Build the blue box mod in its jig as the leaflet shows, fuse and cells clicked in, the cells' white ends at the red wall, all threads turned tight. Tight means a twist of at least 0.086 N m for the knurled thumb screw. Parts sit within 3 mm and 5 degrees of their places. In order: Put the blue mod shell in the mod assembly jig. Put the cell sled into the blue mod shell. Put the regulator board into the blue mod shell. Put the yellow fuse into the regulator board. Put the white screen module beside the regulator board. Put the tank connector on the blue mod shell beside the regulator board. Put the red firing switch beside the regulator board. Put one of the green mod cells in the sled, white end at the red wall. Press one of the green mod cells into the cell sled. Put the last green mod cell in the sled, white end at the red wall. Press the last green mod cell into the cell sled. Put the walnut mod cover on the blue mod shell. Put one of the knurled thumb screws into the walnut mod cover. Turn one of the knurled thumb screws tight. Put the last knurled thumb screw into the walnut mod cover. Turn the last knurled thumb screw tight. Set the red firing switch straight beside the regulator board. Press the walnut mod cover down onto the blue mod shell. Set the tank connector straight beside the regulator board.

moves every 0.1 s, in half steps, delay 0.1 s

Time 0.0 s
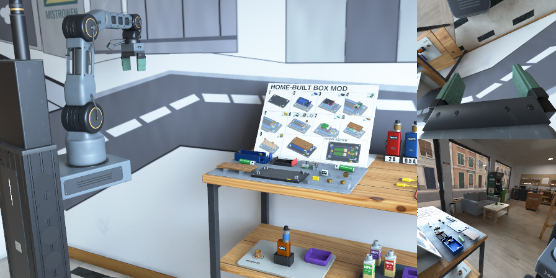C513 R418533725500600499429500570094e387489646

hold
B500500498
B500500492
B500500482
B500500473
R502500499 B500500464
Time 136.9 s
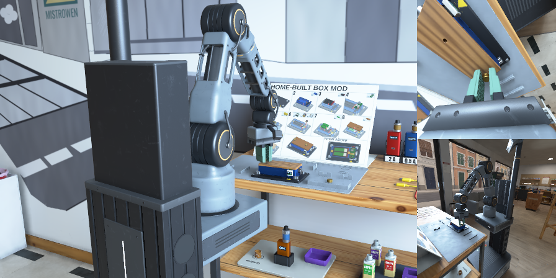C513 R541602595500600500407500462014e510493542

R500500500500616500500
R500500500500614500500
R500500500501614502500
R500500500501614502500
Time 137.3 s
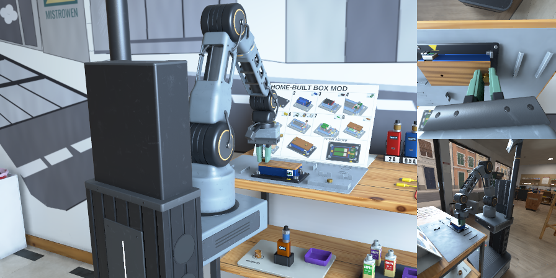C513 R541602595500600500411500545014e510493542

R500500500500614500500
R500500500498616501500
R500500500500616500500
R500500500500616500500
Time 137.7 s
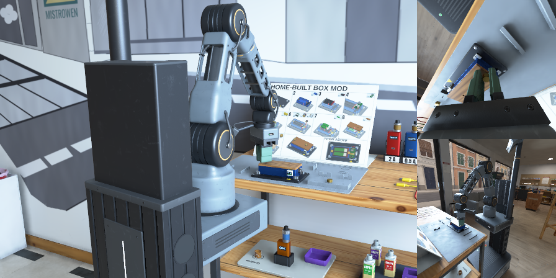C513 R541602595499600499475500597014e510493542

R500500500500614500500
R500500500500614500500
R500500500501616502500
R500500500501616502500
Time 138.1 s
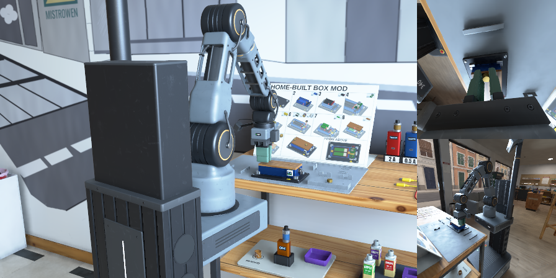C513 R541602595500600500556501583014e510493542

R500500500500616500500
R500500500498616501500
R500500500498612501500
R500500500500592500500
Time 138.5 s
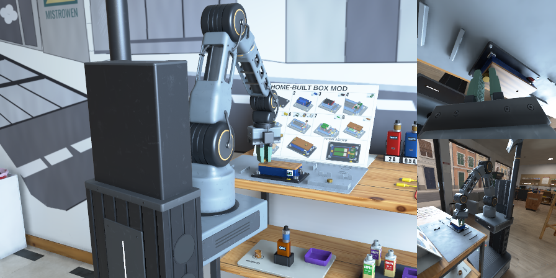C513 R541602595499600500599501512014e510493542

R500500500500568500500
R500498500500536500500
hold
R500500500500502500500
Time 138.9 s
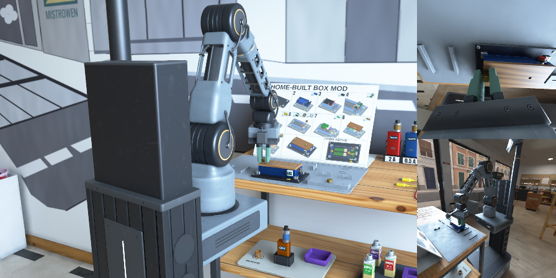C513 R541602595499600500596500471014e510493542

hold
hold
R500498500500494500510
R500498500500486500507
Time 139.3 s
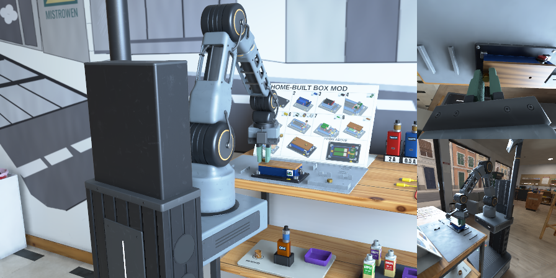C513 R541602595500600500596500471014e510493542

R500500500500466500500
R500500500500444500500
R500498500500416500500
R500500500500396500500
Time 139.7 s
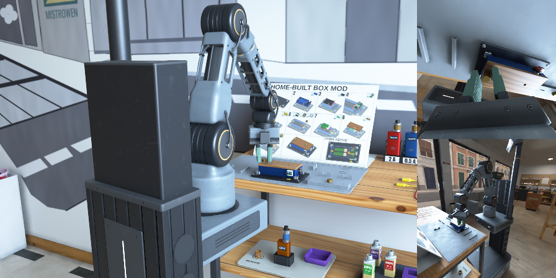C513 R541602595499600500600501502021e510493542

R500500500500388500500
R502500499500386500500
R502500499500384500500
R500500500500386500500
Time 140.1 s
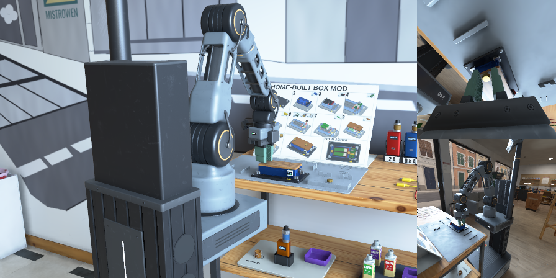C513 R541602595499600500566501576021e510493542

R500500500500384500500
R500500500500384500500
R500500500500386500500
R500500500500384500500
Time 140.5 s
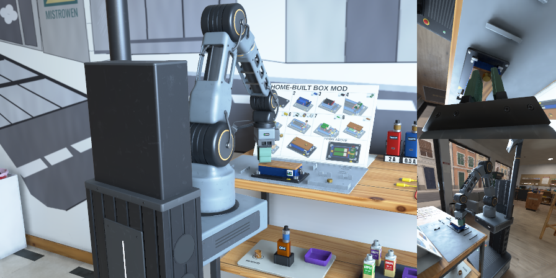C513 R541602595499600499486501599021e510493542

R500500500500384500500
R500500500500386500500
R500500500501384502500
R500500500501384502500
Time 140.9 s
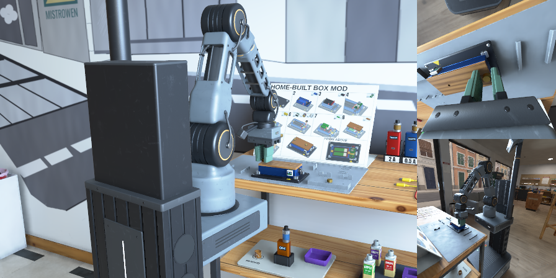C513 R541602595500600499416500555021e510493542

R500500500502384499500
R500500500502384499500
R499500498500384500500
R500500500500384500500
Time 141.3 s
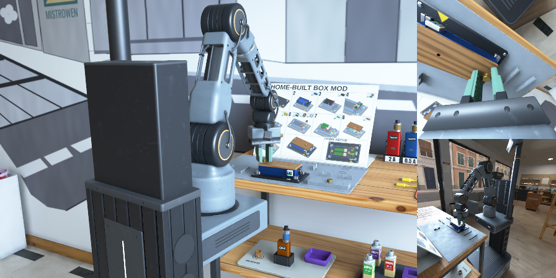C513 R541602595499600500404499472021e510493542

R500500500502386499500
R500500500502386499500
R500500500500384500500
R500500500499384498500
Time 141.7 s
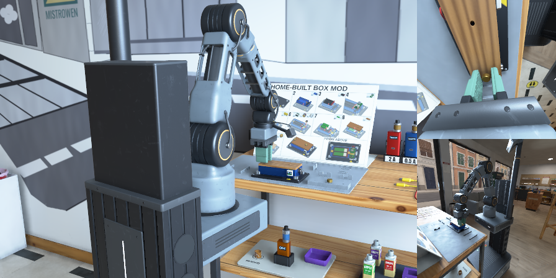C513 R541602595499600500457500410021e510493542

R500500500502384499500
R500498500500388500500
R502498499500410500500
R500500500500436500487
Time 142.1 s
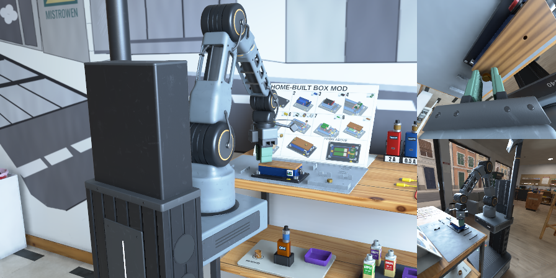C513 R541601595499600499538500407021e510493542

hold
R500500500500502500500
R500500500500532500500
R500500500500556500500
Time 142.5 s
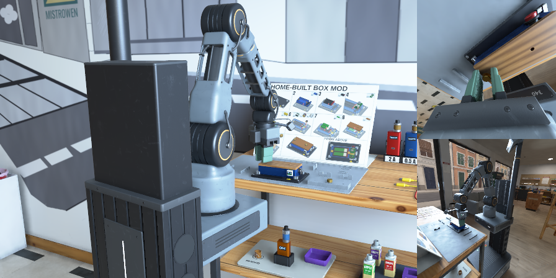C513 R541602595499600500551500414015e510493542

R500500500500582500500
R500500500500602500500
R500500500500614500500
R500500500500616500500
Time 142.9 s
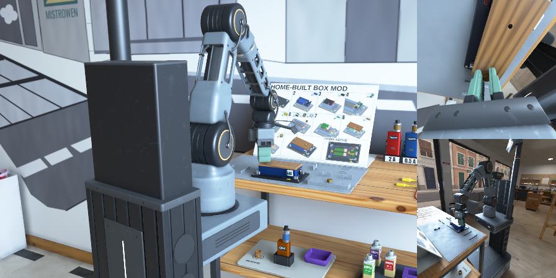C513 R541602595499600500489500401013e510493542

R500500500500614500500
R500500500500614500500
R500500500500616500500
R500500500498618501500
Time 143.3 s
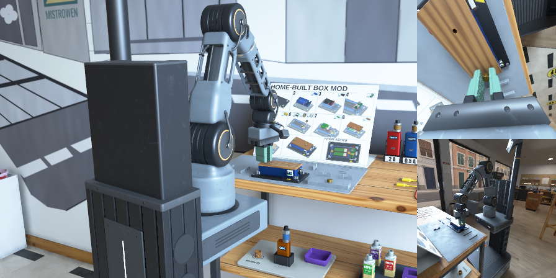C513 R541602595500600500418500443013e510493542

R500500500499614503500
R500500500500614500500
R500500500500616500500
R500500500500616500500
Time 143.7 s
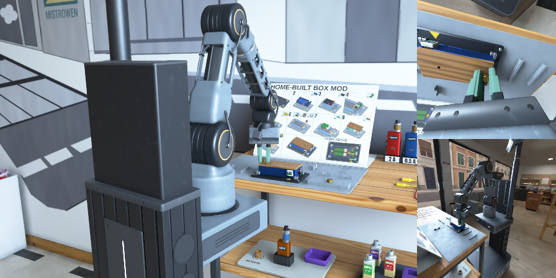C513 R541602595500600500403500524013e510493542

R500500500500616500500
R500500500501616502500
R500500500501616502500
R500500500500614500500
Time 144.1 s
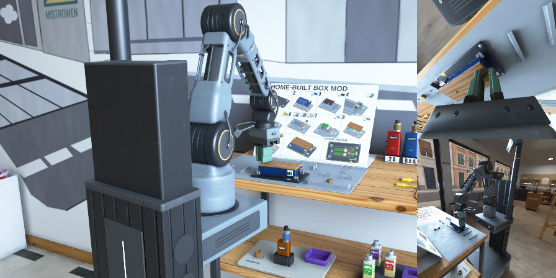C513 R541602595500600500455500589013e510493542

R500500500500614500500
R500500500500614500500
R500500500501616502500
R500500500501616502500
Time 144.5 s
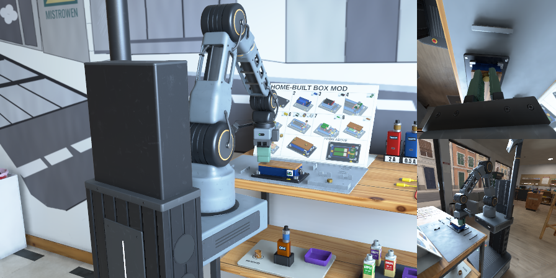C513 R541602595500600499537501593013e510493542

R500500500500616500500
R500500500500616500500
R500500500500614500500
R500500500500612500500
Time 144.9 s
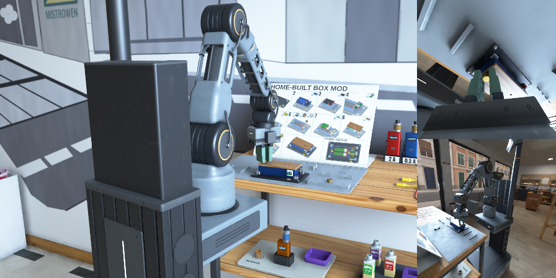C513 R541602595499600500595500532013e510493542

R500500500498590501500
R500500500498568501500
R500500500500538500500
hold
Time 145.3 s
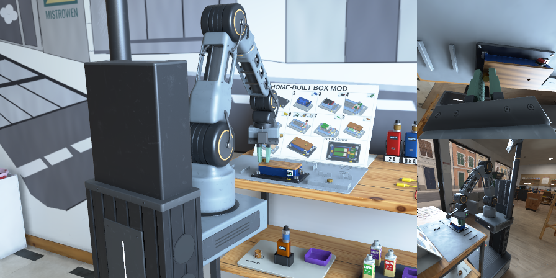C513 R541602595500600499596500473013e510493542

hold
hold
R500500500500494500510
R500500500500484500507
R500500500500464500500
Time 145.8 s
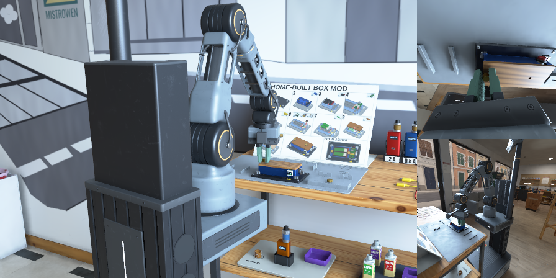C513 R541602595500600500596500473013e510493542

R500500500500442500500
R500500500500414500500
R500500500500394500500
R500500500500384500500
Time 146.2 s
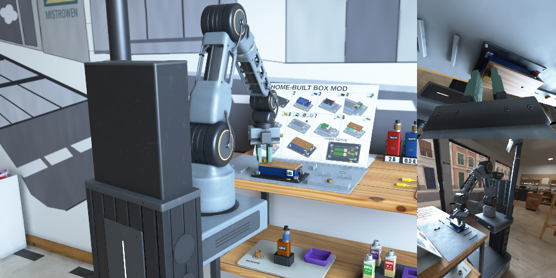C513 R541602595500600500599500514020e510493542

R500500500500380500500
R500500500500380500500
R500500500500382500500
R502500499500380500500
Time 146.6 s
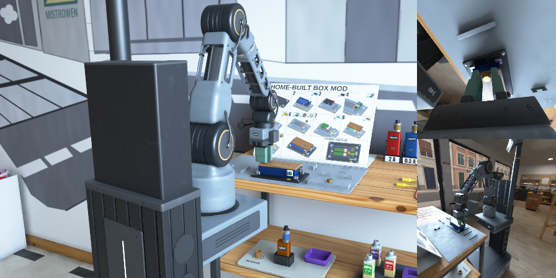C513 R541602595500600500553501585020e510493542

R502500499500380500500
R500500500500382500500
R500500500500380500500
R500500500500380500500
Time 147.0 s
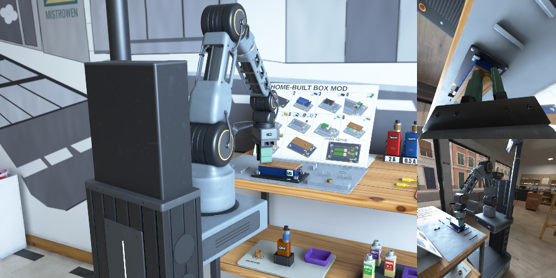C513 R541602595500600500468500595020e510493542

R500500500500382500500
R500500500500380500500
R500500500500380500500
R500500500500380500500
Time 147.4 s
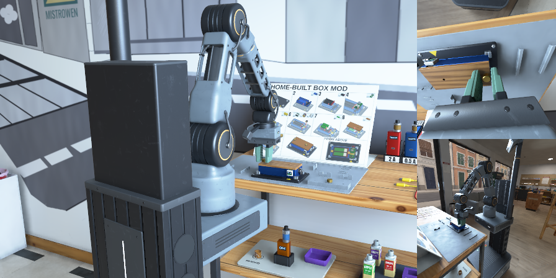C513 R541602595499600500406500535020e510493542

R500500500500380500500
R500500500500380500500
R500500500500380500500
R500500500502382499500
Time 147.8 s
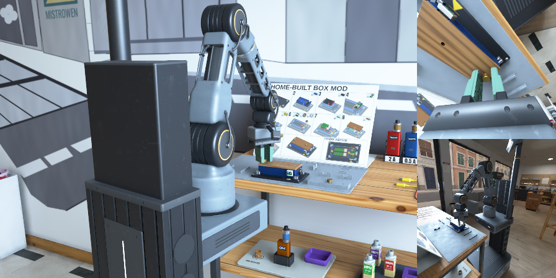C513 R541602595499600499414499450020e510493542

R500498500502380499500
R500498500500382500500
R500500500500384500500
R500502500500406500500
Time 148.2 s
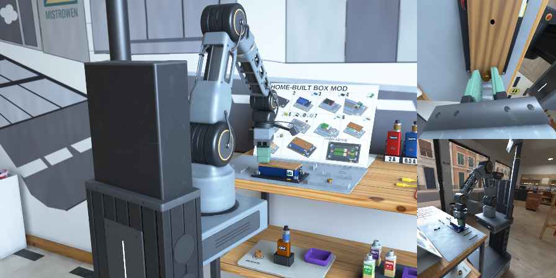C513 R541602595500600500484500401020e510493542

R500500500500432500480
R500500500500466500500
R500500500500500500500
R500500500500532500500
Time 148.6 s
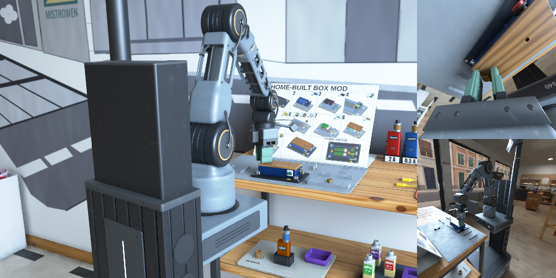C513 R541602595499600500535500406020e510493542

R500500500500556500500
R500500500500582500500
R500500500500602500500
R500500500500612500500
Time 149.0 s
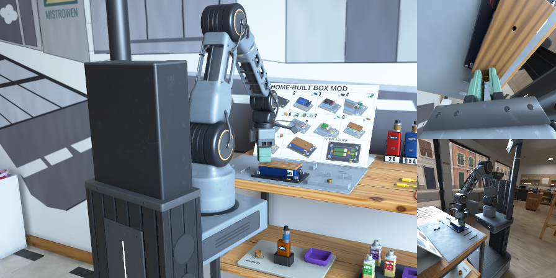C513 R541602595499600500496500400014e510493542

R500500500500614500500
R500500500500616500500
R500500500500614500500
R499500498500614500500
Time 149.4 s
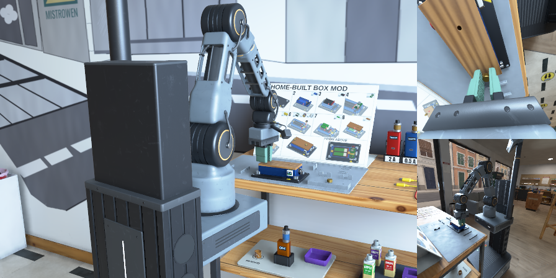C513 R541602595500600500424500436014e510493542

R499500498498614501500
R500500500499616503500
R500500500501614502500
R500500500500614500500
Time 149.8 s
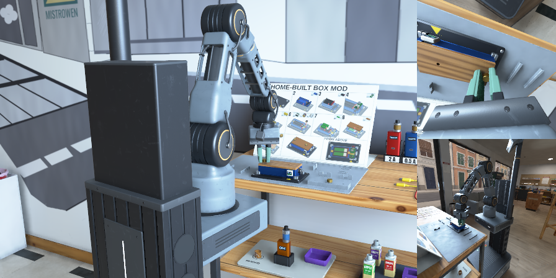C513 R541602595499600500401499515014e510493542

R500500500500614500500
R500500500500616500500
R500498500500610500500
R500500500500590500500
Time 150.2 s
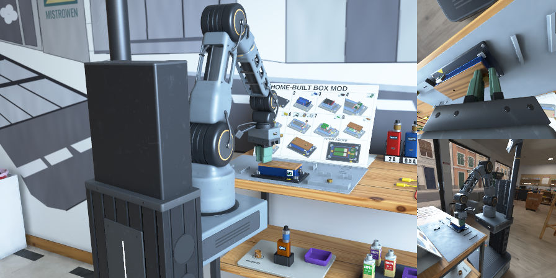C513 R541602595500600500446500584014e510493542

R500500500500566500500
R500500500500538500500
hold
hold
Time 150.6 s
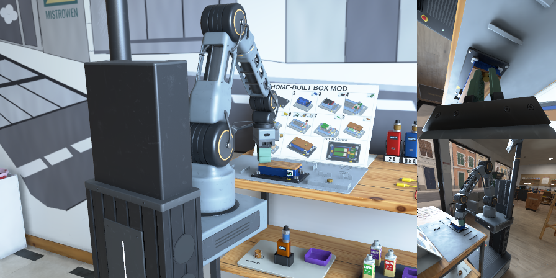C513 R541602595500600500494500600014e510493542

hold
R500500500500516500500
R500500500500536500500
R500498500500548500500
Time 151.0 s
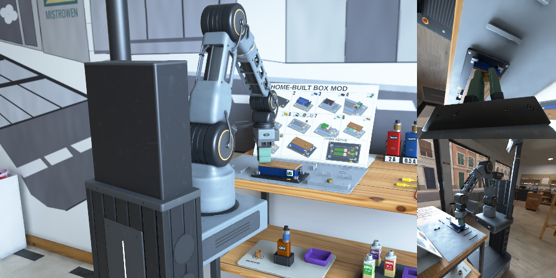C513 R541602595500600500499500600014e510493542

R500498500500550500500
R500500500500540500500
R500500500500526500500
R500498500501518502500
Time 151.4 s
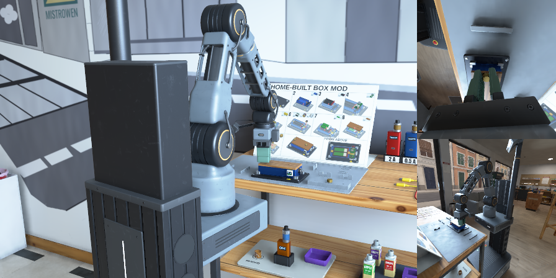C513 R541602595500600500532500595014e510493542

R500498500501518502500
R500500500500518500500
R500500500500520500500
R500500500500534500500
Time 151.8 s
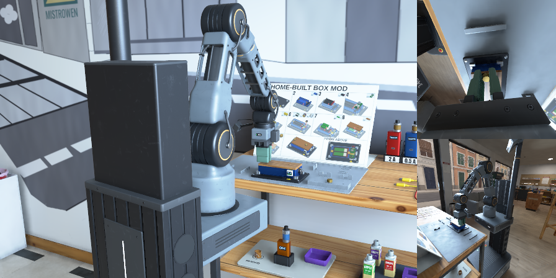C513 R541602595500600500545500589014e510493542

R500500500500546500500
R500500500500538500500
R500500500500526500500
R500500500500490500500
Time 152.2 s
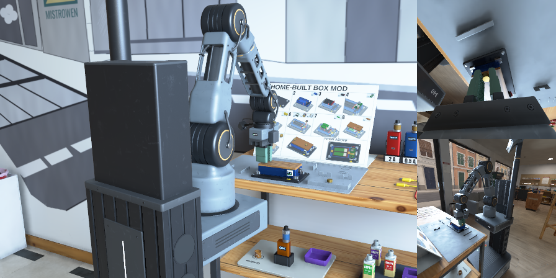C513 R541602595500600500567500574014e510493542

hold
hold
hold
hold
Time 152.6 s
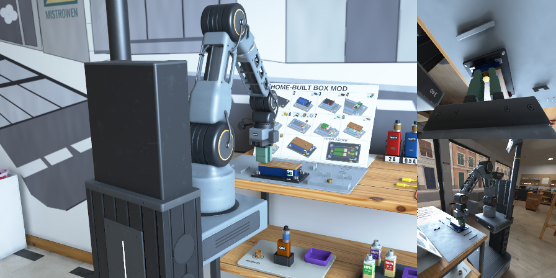C513 R541602595500600500564500577014e510493542

R500500500500514500500
R500500500500526500500
R500500500500532500500
R500500500500532500500
R500500500500520500500
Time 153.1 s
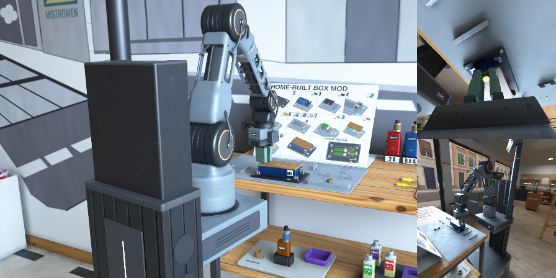C513 R541602595500600500575500566014e510493542

hold
hold
R500500500500498500510
R500500500500490500507
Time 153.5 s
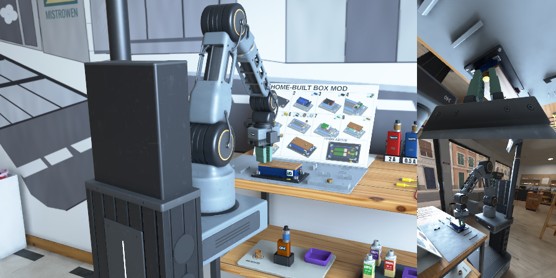C513 R541602595500600500580500560014e510493542

R500500500500474500500
R500500500500458500500
R500500500500438500500
R500500500500424500500
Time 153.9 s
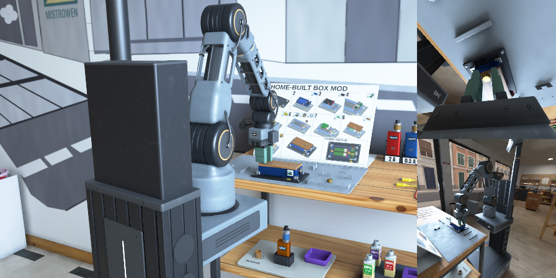C513 R541602595500600500564500577021e510493542

R500500500500432500500
R500500500500450500479
R500500500500472500500
hold
